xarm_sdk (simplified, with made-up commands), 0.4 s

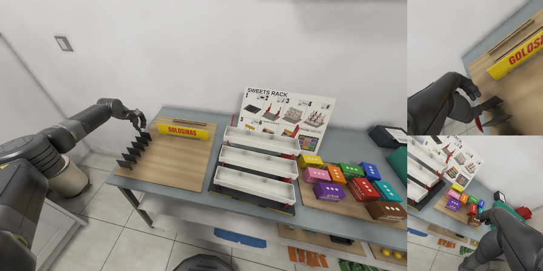R 166 -478 291, 0 0 -100, 95 -30 0, 96, tips 15 -12 123, 21 106 124, 4 106 125, -13 107 122, -28 104 102. L 665 400 98, 0 0 -100, -99 12 0, 15, tips 15 -32 124, 24 -62 125, 6 -62 125, -10 -40 66, -21 -39 59. Base. Camera 85 7 613, 73 7 -68, 9 -100 0
right.set_servo_cartesian([166.5, -477.8, 291.3, 179.9, 0.0, 72.7])
right.set_gripper_position(850)
right.move_thumb(15.0, -12.1, 123.1)
right.move_index(21.1, 105.7, 124.2)
right.move_middle(4.0, 106.4, 125.3)
right.move_ring(-12.5, 106.8, 121.6)
right.move_little(-28.2, 104.4, 102.2)
left.set_servo_cartesian([664.6, 399.9, 97.5, 180.0, 0.0, -96.6])
left.set_gripper_position(132)
left.move_thumb(15.3, -32.1, 124.2)
left.move_index(23.6, -61.9, 125.2)
left.move_middle(6.5, -62.1, 125.1)
left.move_ring(-9.5, -39.7, 66.0)
left.move_little(-20.9, -39.2, 59.4)
base.move(0.0, 0.0, 0.0)

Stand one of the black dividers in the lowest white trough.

right.set_servo_cartesian([166.5, -477.5, 291.4, 179.9, 0.0, 72.7])
right.move_thumb(14.9, -12.0, 123.1)
right.move_index(21.1, 105.6, 124.3)
right.move_middle(3.9, 106.3, 125.3)
right.move_ring(-12.6, 106.7, 121.6)
right.move_little(-28.2, 104.3, 102.2)
left.set_servo_cartesian([664.1, 398.7, 74.7, 180.0, -0.1, -96.7])
left.set_gripper_position(135)
left.move_thumb(15.3, -31.8, 124.3)
left.move_index(23.6, -62.0, 125.2)
left.move_middle(6.5, -62.2, 125.1)
left.move_ring(-9.6, -39.6, 66.0)
left.move_little(-20.7, -39.2, 59.5)
base.move(0.1, 0.0, 0.0)
